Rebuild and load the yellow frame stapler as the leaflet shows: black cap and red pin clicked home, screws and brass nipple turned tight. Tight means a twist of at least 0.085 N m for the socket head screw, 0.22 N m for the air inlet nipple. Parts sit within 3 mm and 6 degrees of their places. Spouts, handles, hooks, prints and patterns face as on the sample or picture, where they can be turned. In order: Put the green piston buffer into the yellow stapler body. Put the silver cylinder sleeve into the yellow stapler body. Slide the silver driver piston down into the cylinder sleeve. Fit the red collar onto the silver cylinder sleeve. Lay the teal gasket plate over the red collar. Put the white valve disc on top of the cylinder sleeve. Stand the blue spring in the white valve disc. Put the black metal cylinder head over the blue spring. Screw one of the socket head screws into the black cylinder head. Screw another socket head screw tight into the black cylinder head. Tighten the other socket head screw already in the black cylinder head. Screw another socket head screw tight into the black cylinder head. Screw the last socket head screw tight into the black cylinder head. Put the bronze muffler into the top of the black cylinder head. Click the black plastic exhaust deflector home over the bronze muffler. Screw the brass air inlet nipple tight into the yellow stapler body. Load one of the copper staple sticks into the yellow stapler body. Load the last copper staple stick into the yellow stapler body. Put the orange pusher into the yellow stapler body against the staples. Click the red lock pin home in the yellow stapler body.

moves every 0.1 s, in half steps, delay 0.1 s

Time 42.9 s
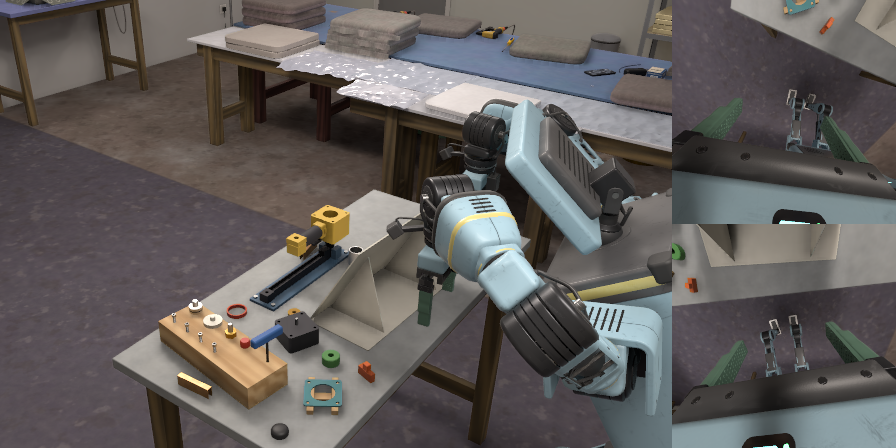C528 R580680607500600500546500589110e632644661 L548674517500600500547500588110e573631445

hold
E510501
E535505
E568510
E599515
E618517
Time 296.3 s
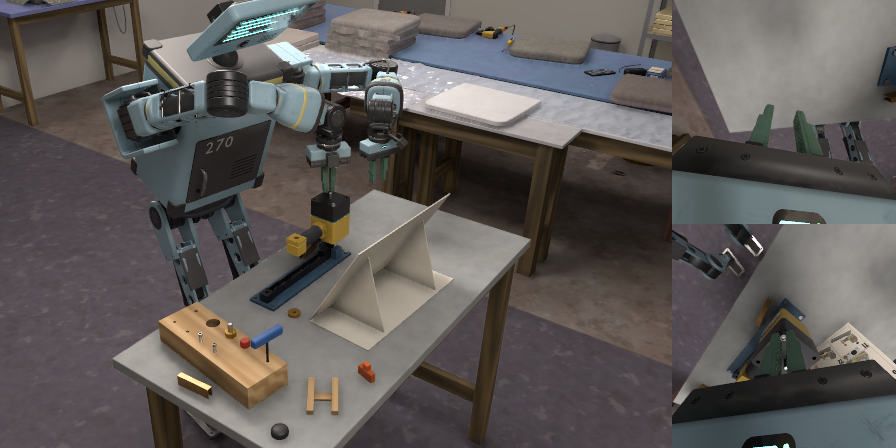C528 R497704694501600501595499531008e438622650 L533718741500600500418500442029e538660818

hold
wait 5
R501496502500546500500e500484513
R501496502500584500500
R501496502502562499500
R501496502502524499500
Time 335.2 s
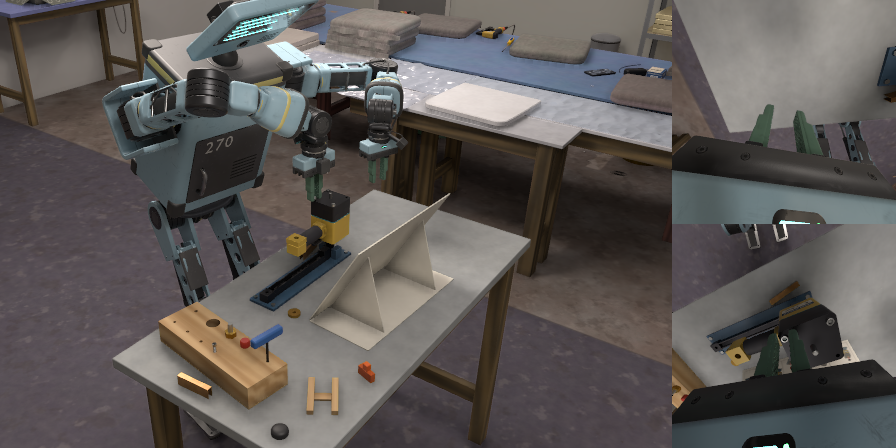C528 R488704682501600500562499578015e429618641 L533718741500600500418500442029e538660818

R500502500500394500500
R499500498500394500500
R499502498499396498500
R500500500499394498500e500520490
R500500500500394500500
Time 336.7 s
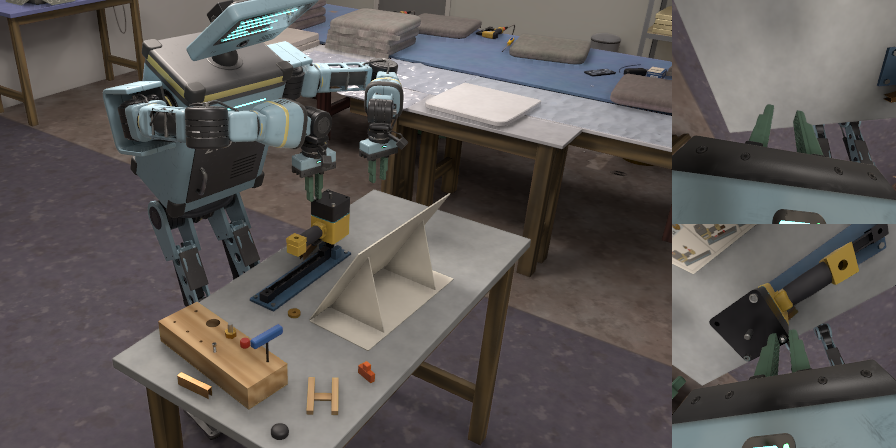C528 R488704682501600501427501432015e429635632 L533718741500600500418500442029e538660818

R500500500498394501500
R500500500498396501500e502508499
R500500500500394500500
R500500500500400500500
R500500500500438500500
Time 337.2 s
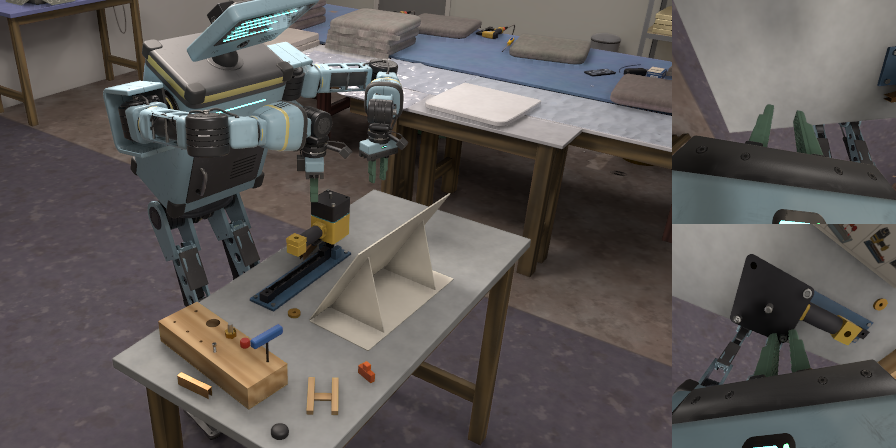C528 R488704682501600501517501401015e429640631 L533718741500600500418500442029e538660818

hold
hold
hold
R500500500500544500485
R500500500500588500500e501486504
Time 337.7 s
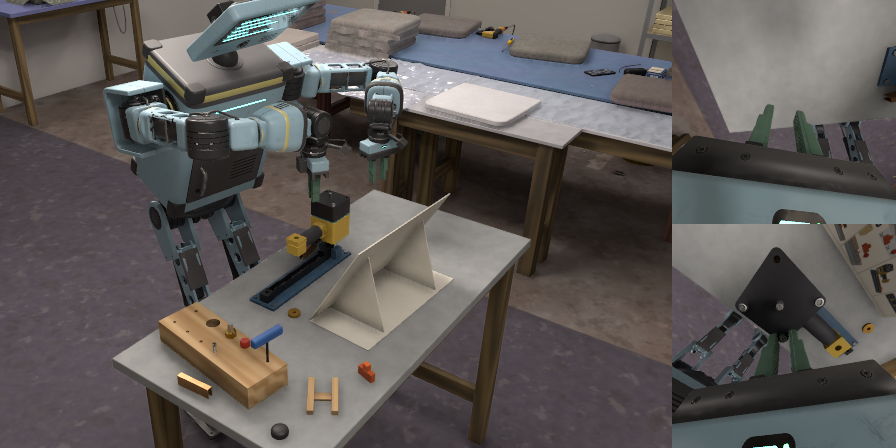C528 R488704682500600501530501405015e429641631 L533718741500600500418500442029e538660818

R500500500500604500500
R500500497500606500500
R500500497500606500500e497482502
R500500497500606500500
R500498497500606500500
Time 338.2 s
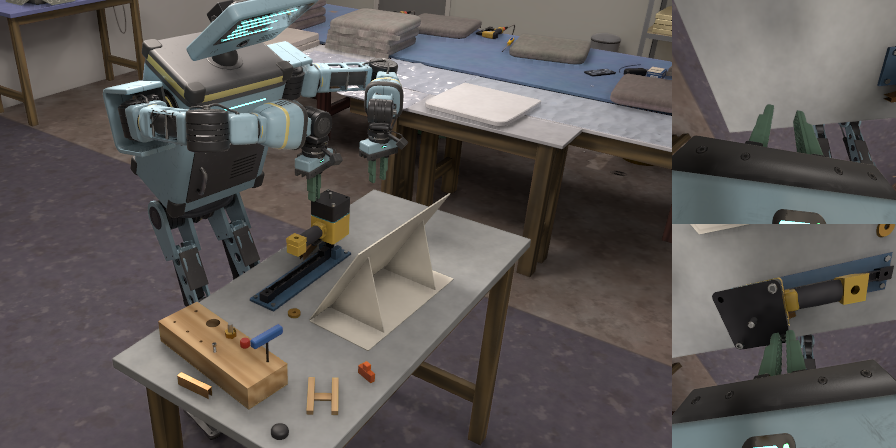C528 R488704682501600501438501422008e429637632 L533718741500600500418500442029e538660818

R499498496500606500500
R499498496500606500500e498480504
R499498496500608500500
R499498496500606500500
R498498497500606500500
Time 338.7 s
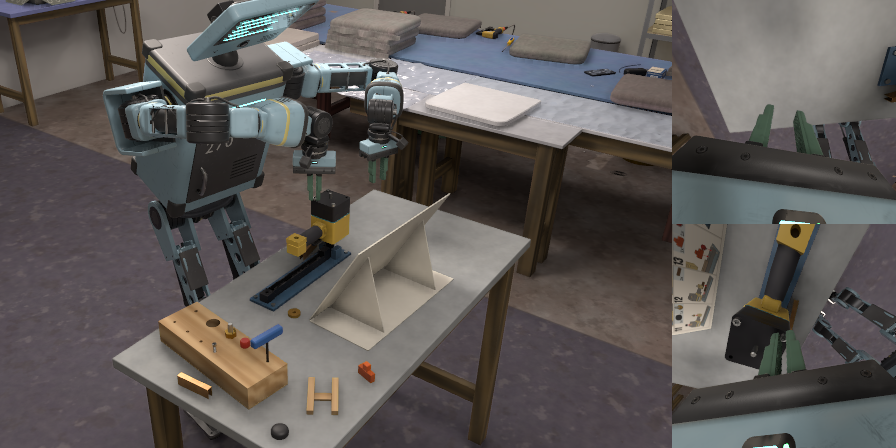C528 R488705683501600501401501510008e429633633 L533718741500600500418500442029e538660818

R496498495498606501500e499476508
R496498495498606501500
R496498495501606502500
R495498496501606502500e498472511
R496498498500606503500
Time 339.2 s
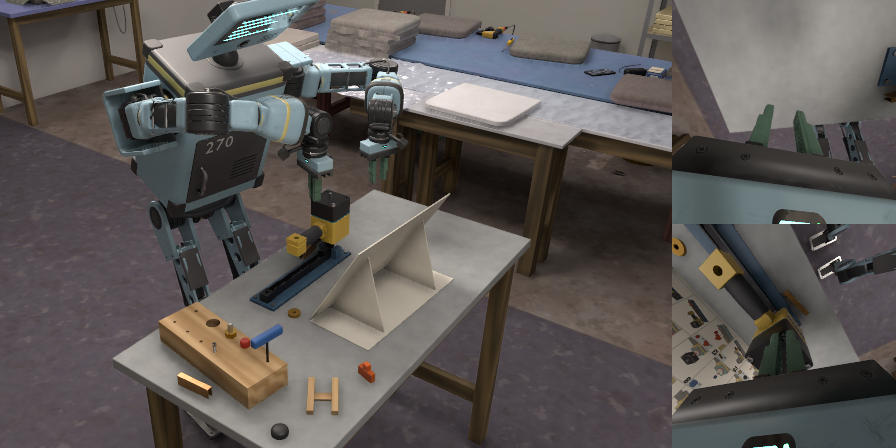C528 R488705682502600501454499589008e429629635 L533718741500600500418500442029e538660818

R496498498500606503500
R496496498501606502500
R494496499501606502500
R494496499501606502500e500468520
R496496501501606502500
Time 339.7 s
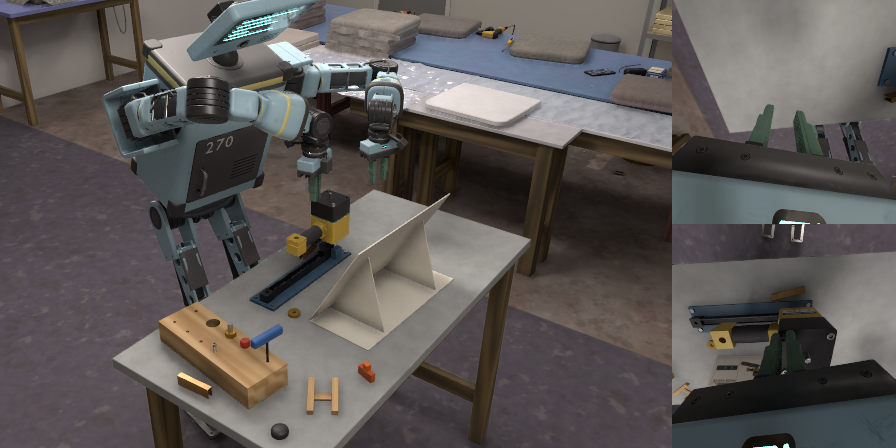C528 R488705682501600501550499587008e429622638 L533718741500600500418500442029e538660818

R496496501501606502500
R497496502501606502500
R497496502501606502500
R497496502501606502500
R500496503503606500500
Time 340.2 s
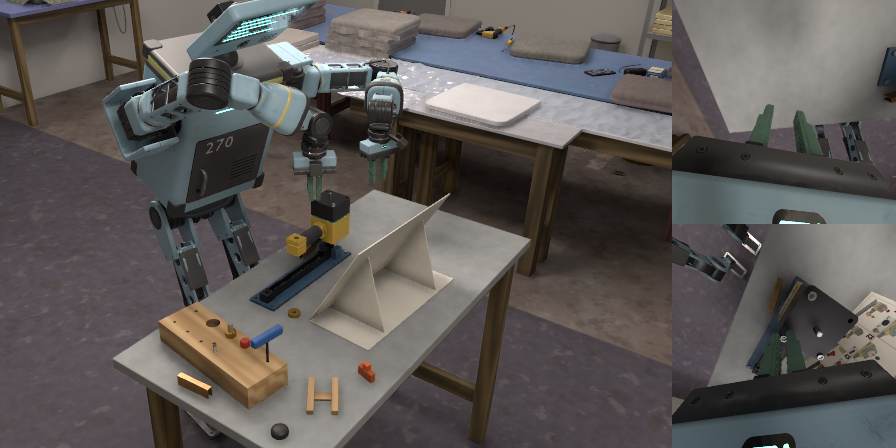C528 R488705682501600500600499505008e429614644 L533718741500600500418500442029e538660818

R498496501500600500500
R500496500500564500500
hold
hold
hold
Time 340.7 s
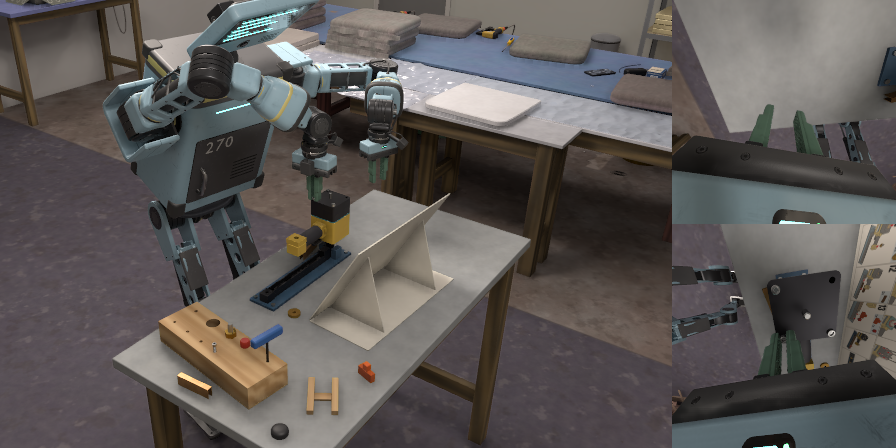C528 R488705682501600501587500450009e430609650 L533718741500600500418500442029e538660818

hold
R500494500
R497492500
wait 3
R497492500500462500510
R497492500500424500506
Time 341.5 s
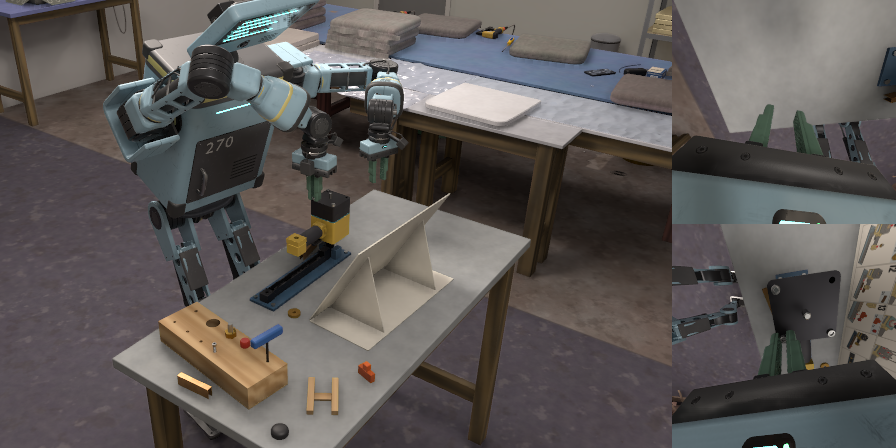C528 R488705682501600501588500453010e430609650 L534718741500600500418500442029e538660818

R497496500498408501500e499520478
R500502500498408501500
R503502500499408498500
R500504500500408500500
R499500498500408500500
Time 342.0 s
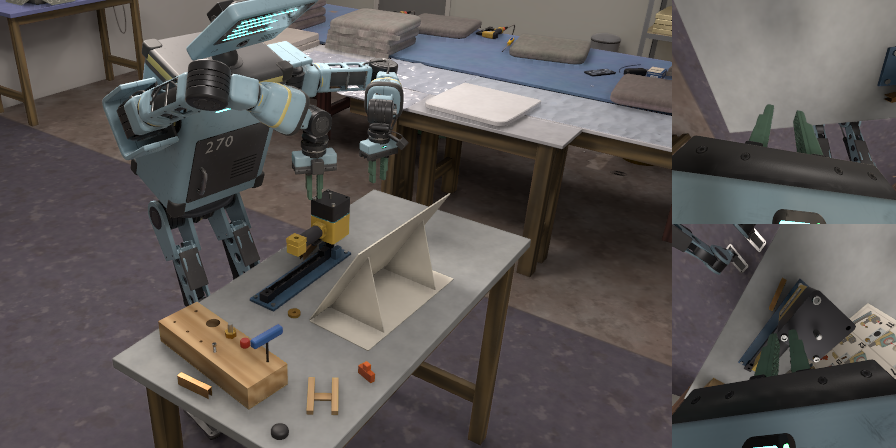C528 R488704682501600501593499536015e429615643 L533719741500600500418500442029e538660818

R499500498499408498500
R500500500499408498500
R500502500498414501500
R500502500500446500500
R500500500500480500500
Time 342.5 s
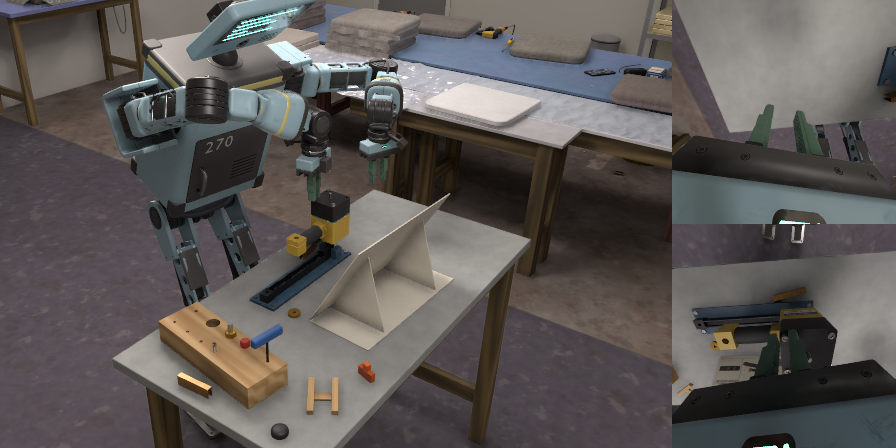C528 R488704682501600500538499593015e429622638 L533718741500600500418500442029e538660818

hold
hold
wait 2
R500502500
hold
hold
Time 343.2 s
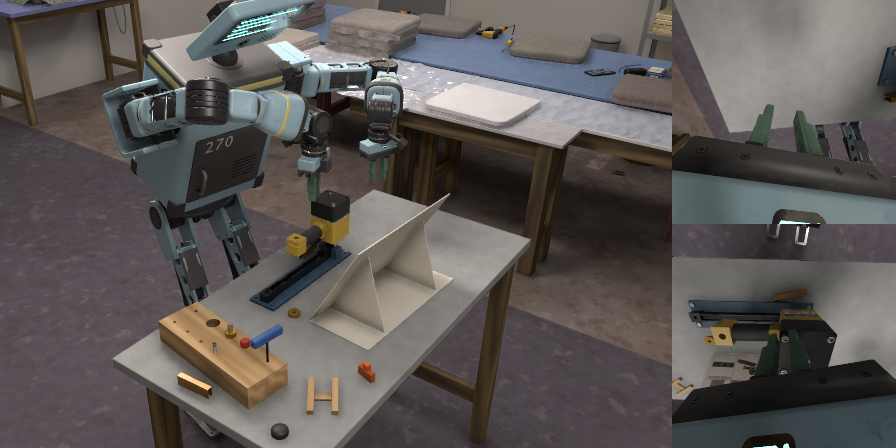C528 R488704682501600500534499594015e429623638 L533718741500600500418500442029e538660818

hold
R500500500500540500485e500484510
R500500500500578500500
R500500497500592500500
R500498497500588500500
R500498497500556500500
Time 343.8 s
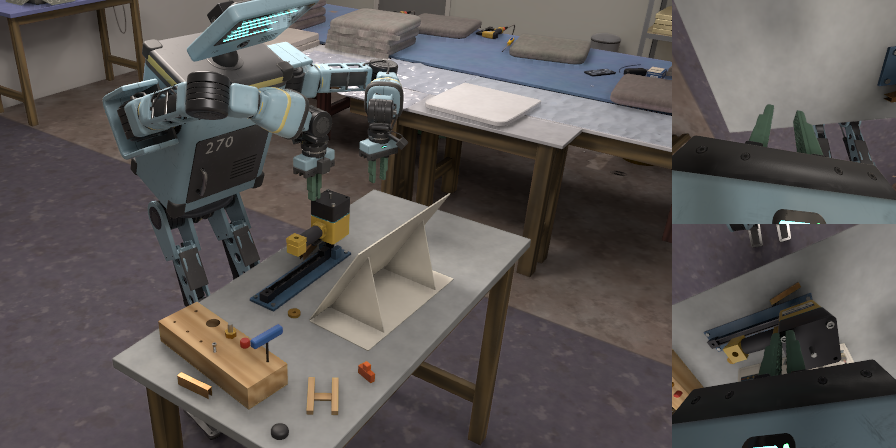C528 R488704682501600501572499569008e429619640 L533718741500600500418500442029e538660818

hold
hold
hold
R499498498500548500500
R499498498500586500500e500470523
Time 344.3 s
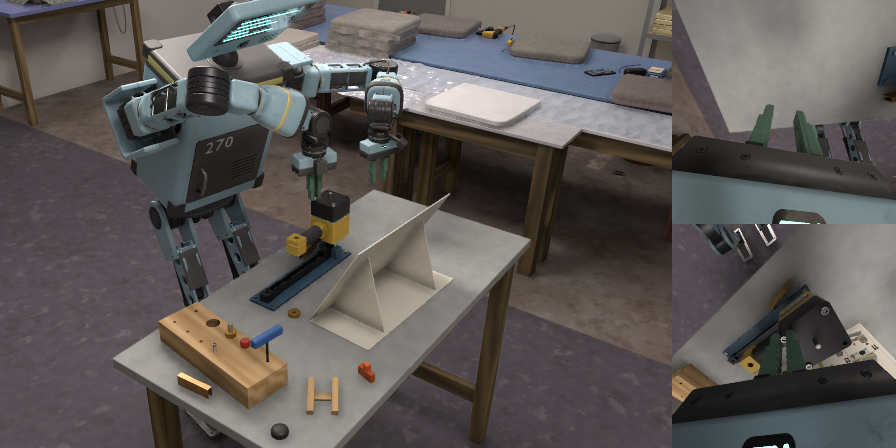C528 R488704682501600501587499550008e429617641 L533718741500600500418500442029e538660818

R499498498500564500500
R499498498500524500500
hold
hold
R499498498500456500510
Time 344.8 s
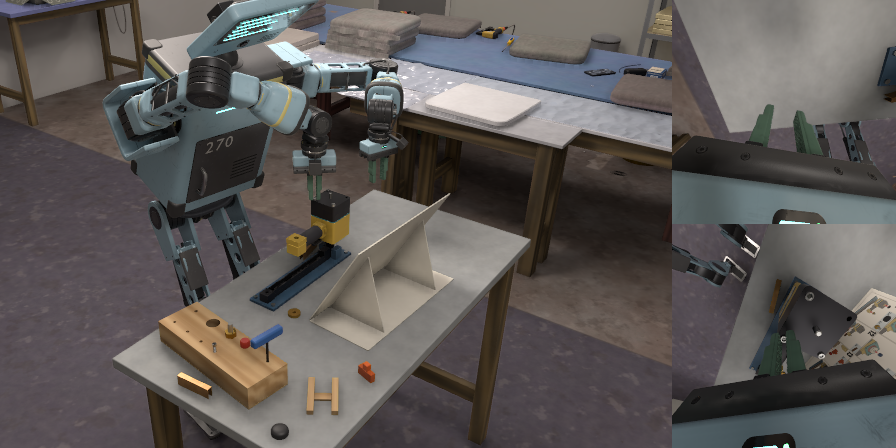C528 R488704682501600501599499510008e429614645 L533718741500600500418500442029e538660818

R499498498498412501507
R499500498499394498500
R500502500499394498500
R500500500500396500500
R500500500498394501500e499522486
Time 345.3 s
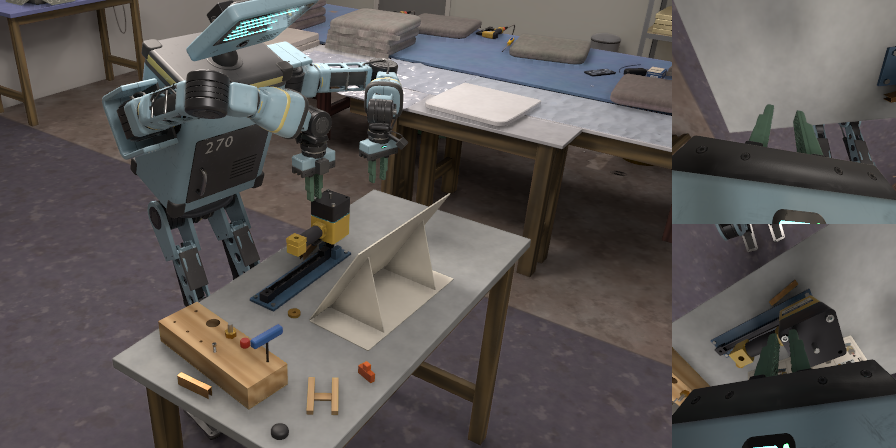C528 R488704682501600501568499573015e429620640 L533718741500600500418500442029e538660818

R500500500497394500500
R500500500500396500500
R500500500500396500500
R500502500500394500500e500520490
R500500500500394500500
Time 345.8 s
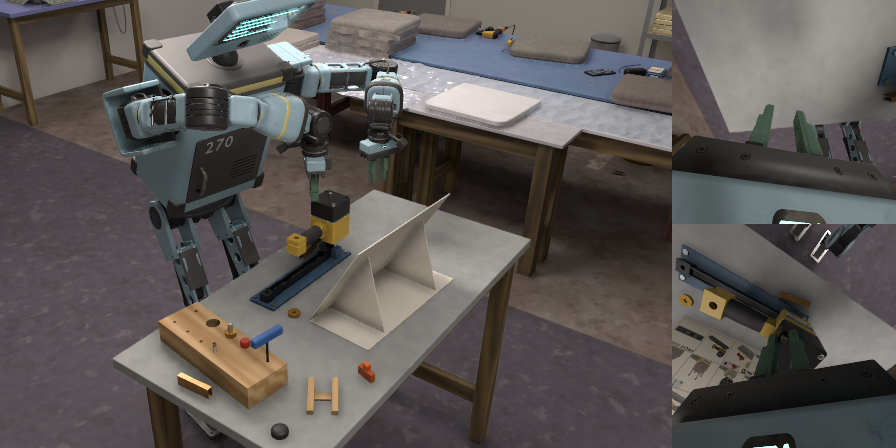C528 R488704682501600501476500597015e429627636 L533718741500600500418500442029e538660818

R500500500500394500500
R500500500499394498500
R500502500499396498500e502516496
R500500500498396501500
R500500500498394501500
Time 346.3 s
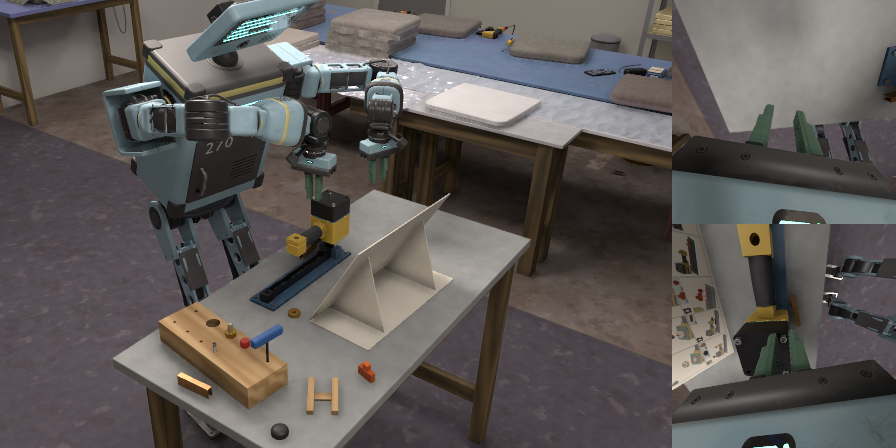C528 R488704682501600501406501533015e429632633 L533718741500600500418500442029e538660818

R500502500500394500500
R500500500500394500500e498512494
R500500500500396500500
R498500501500402500500
R500500500500438500500
